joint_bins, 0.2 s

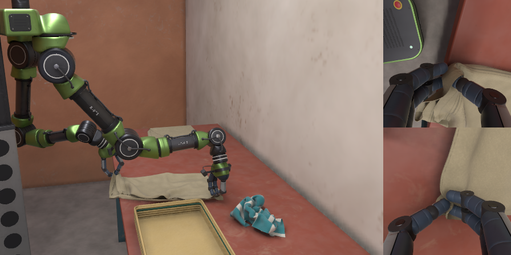R joints 19 30 65 -25 -89 -106, 616 -419 832, 1 25 -97, 7 97 25, 0, tips 0 -5 141, 12 7 144, -12 8 145. L joints -52 -18 122 -30 -63 -134, 345 -24 844, 15 -11 -98, 97 -19 17, 0, tips 0 5 142, 12 -8 145, -12 -8 145. Torso joints 634. Base. Camera -295 -1588 1539, 54 80 -28, 83 -56 0

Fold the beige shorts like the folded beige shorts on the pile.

132 131 122 138 129 129 0 128 128 128 128 128 128 128 128 128 128 128 128 128 128 128 0 128 128 128 128 128 128 128 128 128 128 128 128 128
